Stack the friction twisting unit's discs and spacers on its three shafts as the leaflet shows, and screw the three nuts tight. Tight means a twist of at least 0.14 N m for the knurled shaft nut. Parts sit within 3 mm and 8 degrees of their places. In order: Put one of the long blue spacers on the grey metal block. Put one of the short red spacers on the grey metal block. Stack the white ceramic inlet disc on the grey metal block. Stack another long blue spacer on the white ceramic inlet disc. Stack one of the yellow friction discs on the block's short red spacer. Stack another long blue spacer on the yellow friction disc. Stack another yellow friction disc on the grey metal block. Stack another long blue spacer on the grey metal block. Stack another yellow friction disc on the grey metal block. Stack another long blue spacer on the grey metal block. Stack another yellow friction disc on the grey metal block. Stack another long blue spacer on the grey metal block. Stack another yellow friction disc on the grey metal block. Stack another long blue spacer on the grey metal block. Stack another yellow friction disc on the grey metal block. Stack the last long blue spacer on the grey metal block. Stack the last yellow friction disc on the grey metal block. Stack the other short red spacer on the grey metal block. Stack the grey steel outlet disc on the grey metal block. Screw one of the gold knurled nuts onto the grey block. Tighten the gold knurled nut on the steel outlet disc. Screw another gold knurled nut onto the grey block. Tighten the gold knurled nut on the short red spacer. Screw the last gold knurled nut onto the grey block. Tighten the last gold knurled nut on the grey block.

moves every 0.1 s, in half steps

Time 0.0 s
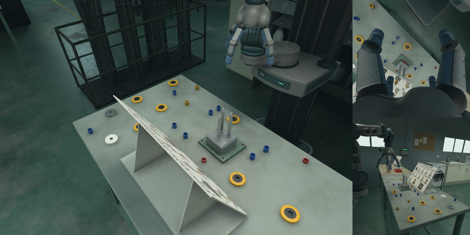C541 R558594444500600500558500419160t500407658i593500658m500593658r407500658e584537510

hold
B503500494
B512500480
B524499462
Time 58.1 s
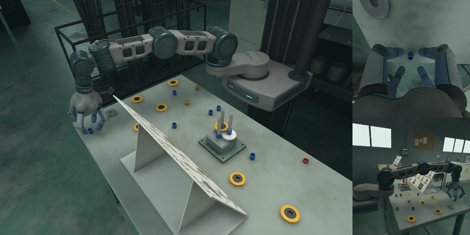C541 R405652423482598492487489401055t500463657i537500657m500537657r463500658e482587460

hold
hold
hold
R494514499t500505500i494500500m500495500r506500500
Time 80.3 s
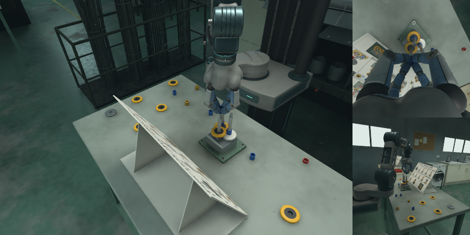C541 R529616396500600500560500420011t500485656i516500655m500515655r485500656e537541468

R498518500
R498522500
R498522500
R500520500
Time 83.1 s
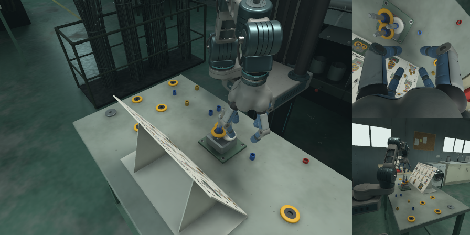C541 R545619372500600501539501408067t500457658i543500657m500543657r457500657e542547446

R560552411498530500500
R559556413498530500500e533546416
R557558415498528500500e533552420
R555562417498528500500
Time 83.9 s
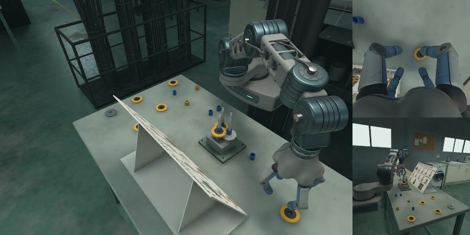C541 R567645338500600502498502400067t500457658i543500657m500543657r457500657e558568410

R533570450496514500500
R519560470
R507536487
hold
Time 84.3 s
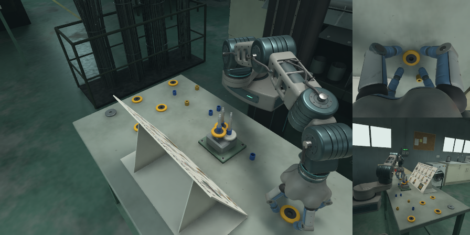C541 R571655332500600500494500400067t500457658i543500657m500543657r457500657e563577403

hold
hold
hold
R498510498t500505500i496500500m500496500r504500500
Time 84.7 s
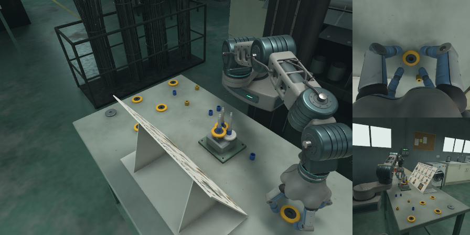C541 R571655332500600500494500400067t500457658i543500657m500543657r457500657e562577403

R496520498
R496522498t500505500i496500500m500496500r504500500
R498516500t500505500i496500500m500496500r504500500
Rt500505500i496500500m500496500r504500500
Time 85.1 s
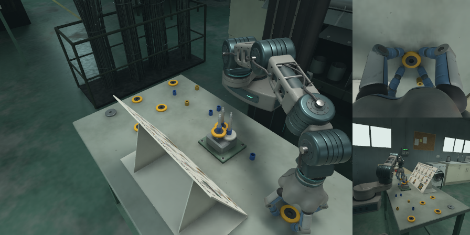C541 R570659332500600500494500400056t500463657i538500657m500538657r462500657e562578402

Rt500505500i496500500m500496500r504500500
Rt500505500i496500500m500496500r504500500
Rt500505500i496500500m500496500r504500500
Rt500500499i496500500m500501500r504500500
R500504498t500501500i501500500m500499500r499500500
Rt500504499i496500499m500494499r504500499
hold
R500502500
R500498500
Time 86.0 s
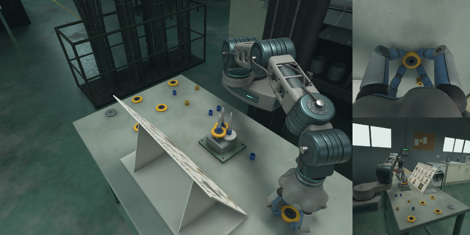C541 R570659332500600500494500400047t500468658i534500657m500534658r467500657e562578402

R500494500
R500490500
R500486500
R500482500
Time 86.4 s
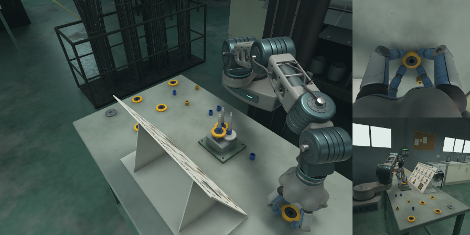C541 R570657332500600500494500400047t500468658i534500657m500534658r467500657e562577403

R497468506
R492456515
R487448526502502498500
R482450534502504498500e476468535
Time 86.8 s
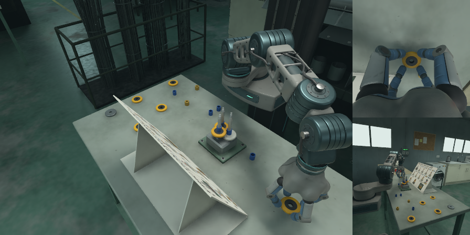C541 R569650334500600500494500400047t500468658i534500657m500534658r467500657e561572406

R479452543500506500500
R477454547500508500500
R477456549502510500500
R475462549502510500500
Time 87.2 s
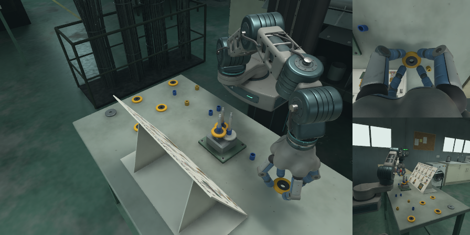C541 R564639344500600500488500401047t500468658i534500657m500534658r467500657e556564415

R475464549502510500500
R474462551500510500500
R474464551502510500500
R474466551502510500500
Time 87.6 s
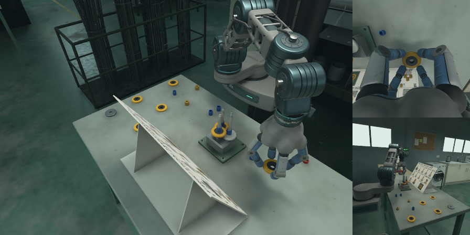C541 R559632355500600499481499402047t500468658i534500657m500534658r467500657e551556426

R474468551502510500500
R474468553500508500500
R474468555500508500500
R474470555502510500500
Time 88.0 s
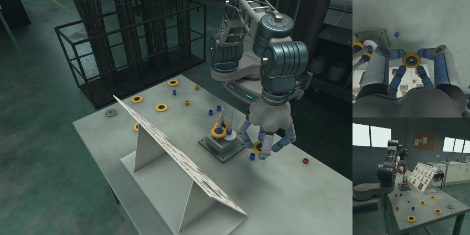C541 R554626364500600499475499403047t500468658i534500657m500534658r467500657e547550438

R474470553502510500500
R472472554502510500500
R470472556502510500500
R472474556502510500500
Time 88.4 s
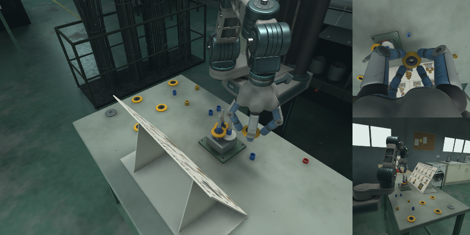C541 R548619377500600500467500405047t500468658i534500657m500534658r467500657e544545449

R472476556500510500500
R472480557500508500500
R471484560502506500500
R472490557502504500500
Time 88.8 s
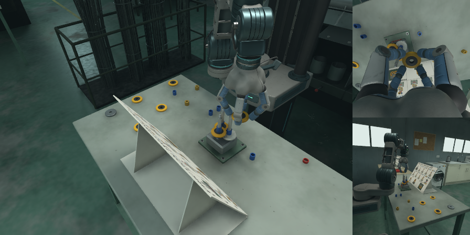C541 R542615389500600499462500408047t500468658i534500657m500534658r467500657e541541461

R475504547
R482518536
R490516521
hold
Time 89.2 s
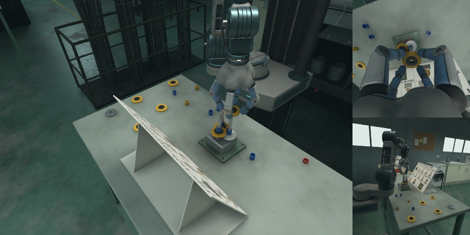C541 R538617397500600500461500408047t500468658i534500657m500534658r467500657e540540469

R500500500
hold
hold
R502508502
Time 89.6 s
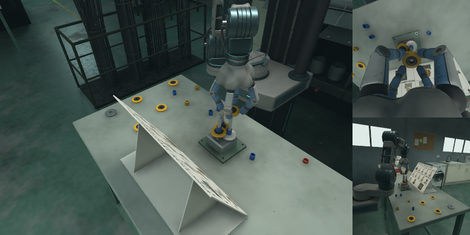C541 R538617397500600500461500408047t500468658i534500657m500534658r467500657e540540469

R502518502
R502522502
R500522502
R500520500
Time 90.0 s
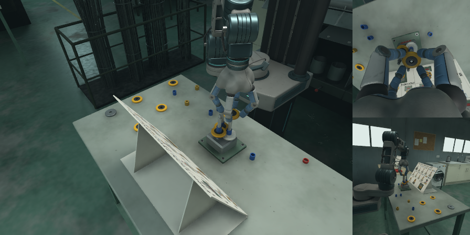C541 R538621398500600500461500408047t500468658i534500657m500534658r467500657e540540468

R500522500
R500528500
R500536500
R500544500
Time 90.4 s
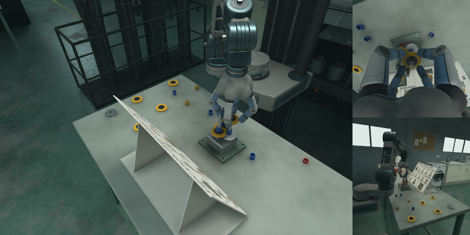C541 R538627398500600500461500408047t500468658i534500657m500534658r467500657e539541466

R500548500e495516491
R500542500e495516493
R500532502e499506492
hold
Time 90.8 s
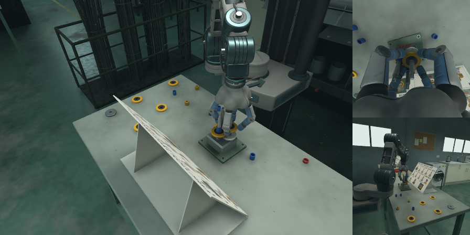C541 R538636398500600500461500408047t500468658i534500657m500534658r467500657e539543464

R502506500
hold
R500500500
hold
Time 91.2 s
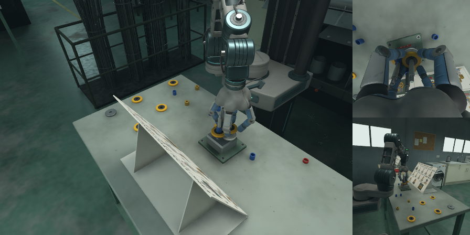C541 R538637398500600500461500408047t500468658i534500657m500534658r467500657e539543464

hold
Rt500501500i498500500m500497499r502500500
R500498500t500499500i499500500m500499500r499500500
R500496500t500498500i502500500m500502500r498500500
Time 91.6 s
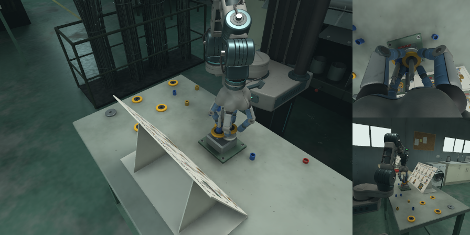C541 R538636398500600500461500408048t500467658i534500658m500535658r466500658e539543464

R500488500t500496500i504500500m500504500r496500500
R500462500m500504500
R500434500t500497500i502500500m500502500r498500500
R498410502
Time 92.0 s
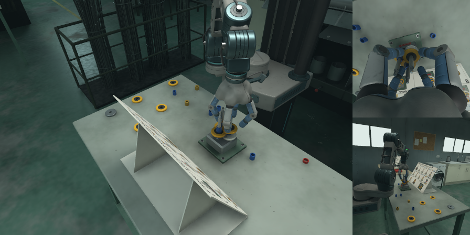C541 R538629398500600500461500408056t500463658i537500658m500538658r463500658e539541467

R491402511
R472430539502498500500
R454470572502496500500
R452512592500494500500
